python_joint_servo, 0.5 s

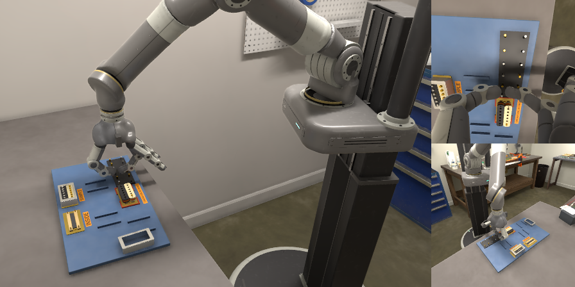R joints -25 52 -32 94 25 51 124, 653 20 919, 2 1 -100, -95 -30 -2, 6, tips 0 -16 158, 30 125 157, 0 14 160, -30 124 157. Torso joints 855. Base. Camera 514 965 1566, -13 -85 -51, -99 12 4
arm.servo_j([-0.437, 0.910, -0.564, 1.641, 0.428, 0.896, 2.164])
arm.gripper.move(0.006)
arm.move_thumb(0.000, -0.016, 0.158)
arm.move_index(0.030, 0.125, 0.157)
arm.move_middle(0.000, 0.014, 0.160)
arm.move_ring(-0.030, 0.124, 0.157)
torso.move(0.855)
base.move(0.000, 0.000, 0.000)

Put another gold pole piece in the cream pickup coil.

arm.servo_j([-0.432, 0.928, -0.554, 1.641, 0.448, 0.871, 2.163])
arm.move_thumb(0.000, -0.015, 0.158)
arm.move_index(0.030, 0.124, 0.157)
